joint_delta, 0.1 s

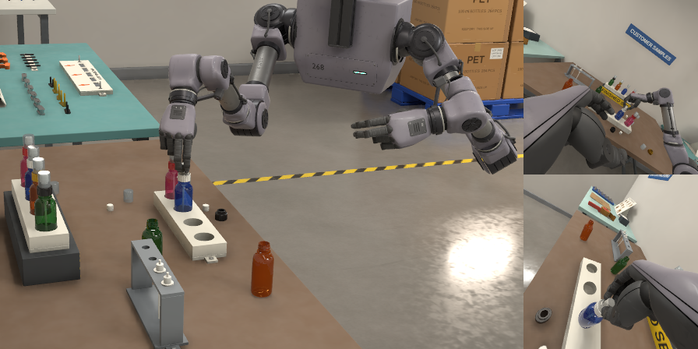R joints 49 -9 82 4 -95 -14, 675 -167 141, 1 1 -100, 94 34 2, 10, tips 15 35 124, 22 61 125, 5 59 125, -12 43 55, -28 41 51. L joints 25 42 115 100 -71 45, 501 202 251, -26 -90 -34, -96 27 0, 62, tips 15 -8 124, 24 -86 126, 5 -85 125, -11 -40 66, -27 -37 59. Torso joints 388. Base. Camera 2256 665 787, -87 -35 -35, -39 92 5

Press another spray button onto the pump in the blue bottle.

R499500499500500500506t500496500i500505500m500506500r500500501l500500501 Lt500501500i500500500m500500500r500500500l500500500 B500500500
